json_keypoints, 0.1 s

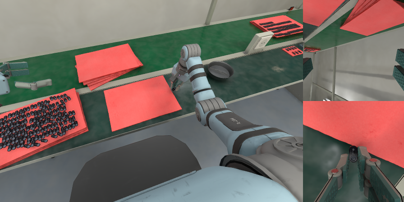R 504 -295 44, 12 6 -99, 88 46 14, 13. L 530 240 270, 56 -66 -50, 75 66 -2, 120. Camera 89 -22 602, 54 -18 -82, -31 -95 0
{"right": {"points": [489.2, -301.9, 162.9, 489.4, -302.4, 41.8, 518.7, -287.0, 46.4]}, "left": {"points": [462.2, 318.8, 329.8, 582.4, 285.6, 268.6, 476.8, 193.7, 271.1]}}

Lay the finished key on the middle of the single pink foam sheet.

{"right": {"points": [483.8, -271.0, 166.5, 494.4, -269.0, 46.1, 514.1, -248.9, 51.6]}, "left": {"points": [462.0, 318.8, 329.7, 582.3, 285.7, 268.6, 476.7, 193.8, 271.1]}}
